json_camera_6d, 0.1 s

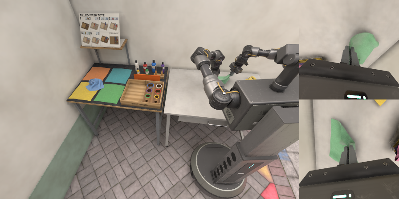R 809 -248 1434, 1 51 86, 39 79 -48, 4. L 621 -202 1408, 24 56 79, 5 -82 57, 4. Base. Camera 1855, -6 -67 -74
{"right": {"position": [0.809, -0.248, 1.434], "rotation": [0.922, -0.335, 0.193, 0.386, 0.789, -0.477], "gripper": 0.004}, "left": {"position": [0.621, -0.202, 1.408], "rotation": [-0.969, 0.095, 0.227, 0.052, -0.821, 0.568], "gripper": 0.004}, "base": [0.000, 0.000, 0.000]}

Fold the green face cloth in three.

{"right": {"position": [0.792, -0.249, 1.406], "rotation": [0.959, -0.235, 0.158, 0.282, 0.825, -0.490], "gripper": 0.002}, "left": {"position": [0.599, -0.210, 1.386], "rotation": [-0.967, 0.094, 0.237, 0.056, -0.828, 0.558], "gripper": 0.003}, "base": [0.000, 0.000, 0.000]}
